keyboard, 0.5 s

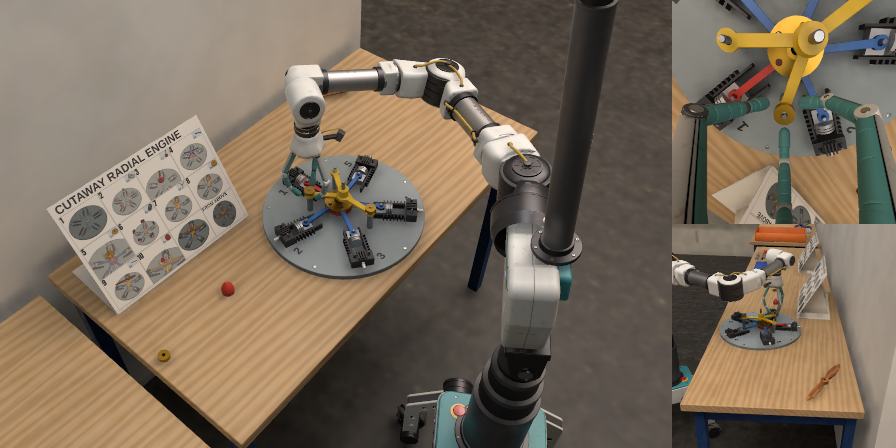R -75 1259 1205, -1 100 0, -27 0 -96, 42, tips 0 -27 199, 24 13 199, -23 14 199. Base. Camera 1346, 0 76 65, 100 1 0

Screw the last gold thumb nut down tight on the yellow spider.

> r25 index -1 1 -1
